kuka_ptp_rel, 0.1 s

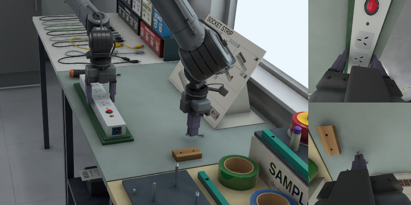R joints 30 29 -72 88 -66 -49 -58, 324 -125 36, 0 0 -100, -12 99 0, 2. L joints -8 44 -66 116 -26 -70 7, 100 146 46, 0 0 -100, -100 1 0, 71. Torso joints 639. Base. Camera -280 -1317 786, 33 83 -44, 94 -34 5

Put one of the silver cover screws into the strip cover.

R: PTP_REL {A1 -2.18, A2 0.78, A3 1.95, A4 2.77, A5 0.44, A6 -1.31, A7 7.04}
R: GRIP(0.0)
L: PTP_REL {A1 0.02, A2 -0.06, A3 -0.02, A4 -0.03, A5 0.01, A6 -0.02, A7 -0.01}
